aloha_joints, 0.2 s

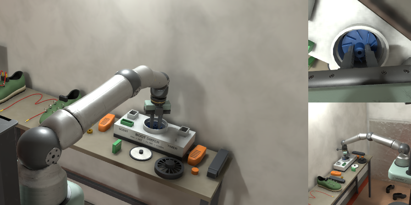R joints 10 74 21 43 -22 65 -32, 753 -36 81, 0 0 -100, 61 -80 0, 23. Torso joints 566. Base. Camera -631 -595 975, 82 34 -46, 43 -90 10
[0.180, 1.300, 0.364, 0.756, -0.388, 1.132, -0.559, 0.21, 0.566, 0.000, 0.000, 0.000]

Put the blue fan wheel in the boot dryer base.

[0.190, 1.305, 0.381, 0.766, -0.409, 1.122, -0.678, 0.12, 0.566, 0.000, 0.000, 0.000]
